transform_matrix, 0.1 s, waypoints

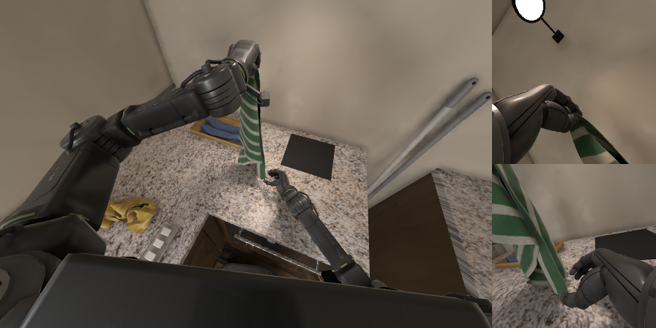R 505 -52 987, 37 76 -54, 91 -41 5, 33, tips 13 17 105, 18 62 105, 3 62 105, -10 63 102, -24 64 92. L 580 30 1402, 74 -15 -66, -64 13 -75, 0, tips 14 -44 101, 19 -47 105, 3 -46 105, -10 -41 102, -23 -43 92. Base. Head 6 54. Camera 126 7 1605, 58 6 -81, 10 -100 0
right matrix: 0.183 0.912 0.367 0.505 0.512 -0.407 0.756 -0.052 0.839 0.050 -0.542 0.987; gripper: 0.033; thumb: 0.013 0.017 0.105; index: 0.018 0.062 0.105; middle: 0.003 0.062 0.105; ring: -0.010 0.063 0.102; little: -0.024 0.064 0.092
left matrix: -0.200 -0.644 0.738 0.580 -0.980 0.128 -0.154 0.030 0.005 -0.754 -0.657 1.402; gripper: 0.000; thumb: 0.014 -0.044 0.101; index: 0.019 -0.047 0.105; middle: 0.003 -0.046 0.105; ring: -0.010 -0.041 0.102; little: -0.023 -0.043 0.092
base: 0.000 0.000 0.000
head: 0.100 0.948

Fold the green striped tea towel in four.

right matrix: 0.183 0.913 0.364 0.515 0.523 -0.404 0.751 -0.030 0.832 0.052 -0.552 0.984; thumb: 0.013 0.016 0.105; little: -0.024 0.065 0.092
left matrix: -0.198 -0.648 0.735 0.580 -0.980 0.128 -0.152 0.030 0.004 -0.751 -0.660 1.402; thumb: 0.017 -0.067 0.085; index: 0.017 -0.027 0.096; middle: 0.004 -0.037 0.100
head: 0.097 0.948
